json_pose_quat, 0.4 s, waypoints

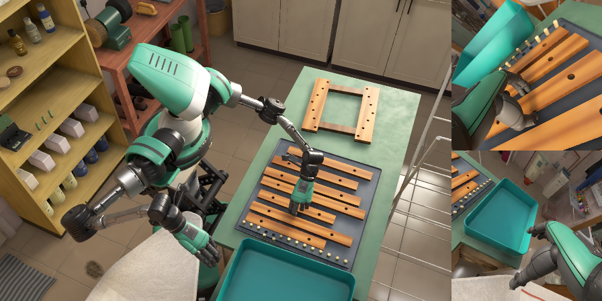R 345 -398 271, 0 0 -100, 100 0 0, 96, tips 15 -12 123, 21 106 124, 4 106 125, -13 107 122, -28 104 102. L 510 24 19, 1 -2 -100, -4 100 -2, 44, tips 15 -17 124, 23 -76 125, 6 -76 124, -10 -40 66, -22 -39 60. Base. Camera 742 -841 1449, -33 54 -77, 88 46 -6
{"right": {"position": [0.345, -0.398, 0.271], "rotation": [0.000, -0.707, -0.707, 0.000], "gripper": 0.096, "thumb": [0.015, -0.012, 0.123], "index": [0.021, 0.106, 0.124], "middle": [0.004, 0.106, 0.125], "ring": [-0.013, 0.107, 0.122], "little": [-0.028, 0.104, 0.102]}, "left": {"position": [0.510, 0.024, 0.019], "rotation": [0.003, -0.018, 1.000, -0.011], "gripper": 0.044, "thumb": [0.015, -0.017, 0.124], "index": [0.023, -0.076, 0.125], "middle": [0.006, -0.076, 0.124], "ring": [-0.010, -0.040, 0.066], "little": [-0.022, -0.039, 0.060]}, "base": [0.000, 0.000, 0.000]}

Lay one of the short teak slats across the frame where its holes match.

{"right": {"position": [0.346, -0.398, 0.271], "rotation": [0.001, -0.707, -0.707, 0.000]}, "left": {"position": [0.510, 0.025, 0.020], "rotation": [-0.002, -0.018, 1.000, -0.002], "gripper": 0.034, "thumb": [0.015, -0.022, 0.124], "index": [0.023, -0.070, 0.125], "middle": [0.006, -0.070, 0.125], "little": [-0.021, -0.039, 0.059]}}
